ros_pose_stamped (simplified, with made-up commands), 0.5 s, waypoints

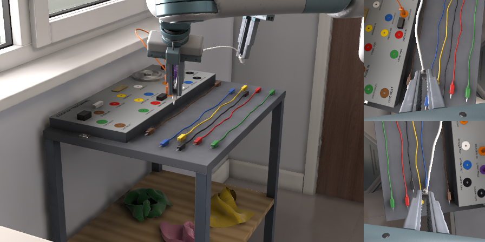R 520 -231 906, 13 18 -98, 96 -26 8, 11. L 554 180 907, 18 -39 -90, -95 -30 -6, 11. Base. Camera -82 1503 1394, 39 -84 -36, -90 -43 1
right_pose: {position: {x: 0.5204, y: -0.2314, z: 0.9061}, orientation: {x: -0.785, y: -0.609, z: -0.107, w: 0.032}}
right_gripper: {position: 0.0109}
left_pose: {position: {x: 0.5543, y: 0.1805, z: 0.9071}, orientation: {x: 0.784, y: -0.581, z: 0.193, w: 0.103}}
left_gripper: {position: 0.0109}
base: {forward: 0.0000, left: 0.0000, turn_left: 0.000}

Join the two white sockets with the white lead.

right_pose: {position: {x: 0.5788, y: -0.2247, z: 0.9065}, orientation: {x: -0.783, y: -0.544, z: -0.259, w: 0.152}}
right_gripper: {position: 0.0000}
left_pose: {position: {x: 0.6297, y: 0.0614, z: 0.8994}, orientation: {x: 0.769, y: -0.513, z: 0.323, w: 0.204}}
left_gripper: {position: 0.0000}
base: {forward: -0.0001, left: 0.0002, turn_left: 0.000}
